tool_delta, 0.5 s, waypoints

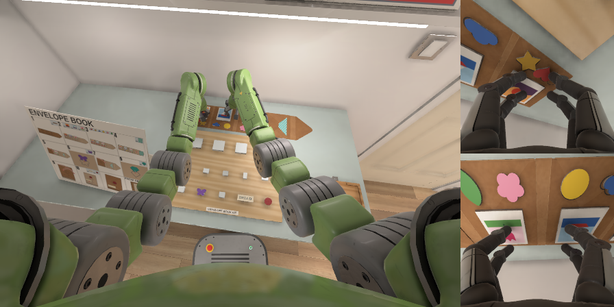R 44 664 610, 4 95 31, -99 -1 17, 87, tips 19 -50 147, 18 53 148, -18 51 146, -18 -51 147. L -162 668 589, -13 95 27, -90 0 -44, 35, tips 19 25 147, 18 -26 147, -18 -25 146, -18 25 146. Base. Head 0 60. Camera 691, 0 87 49, 100 0 0

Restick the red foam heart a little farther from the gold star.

R493420491496494516499t500499500i500499499r500500500 L495506502500500500499i500500499m500500500r500500500 B500500500 E500500
